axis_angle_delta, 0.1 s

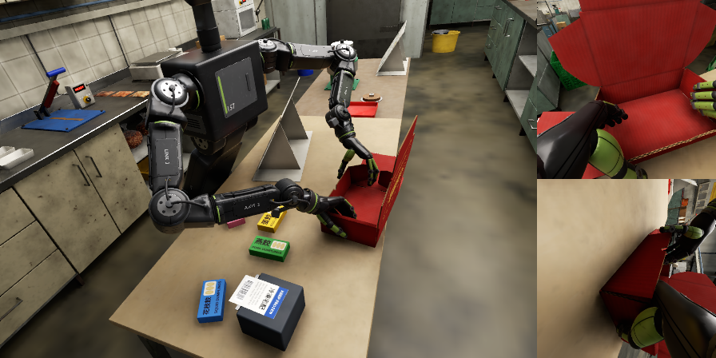R 501 -86 804, 69 -2 -72, -11 99 -13, 10, tips 14 32 124, 20 58 125, 4 56 125, -13 54 121, -27 54 109. L 439 123 837, 2 -50 -87, -99 -13 5, 87, tips 15 4 124, 21 -97 126, 4 -97 125, -12 -98 122, -28 -97 106. Base. Camera 782 -686 1455, -55 62 -56, 80 59 -14

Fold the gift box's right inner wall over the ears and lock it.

right position: 0.0 0.0 0.0; rotation: 0.52 0.22 0.82 0.1; gripper: 0.0; thumb: 0.1 0.4 -0.1; index: 0.0 -0.2 0.0; middle: 0.0 0.0 -0.1; ring: 0.0 0.0 0.0; little: 0.0 0.0 0.0
left position: 0.0 0.0 0.0; gripper: 8.6; thumb: 0.0 -0.1 0.0; index: 0.0 0.0 0.0; middle: 0.0 0.0 0.0; ring: 0.0 0.0 0.0; little: 0.0 -0.2 0.0
base: 0.0 0.0 0.0
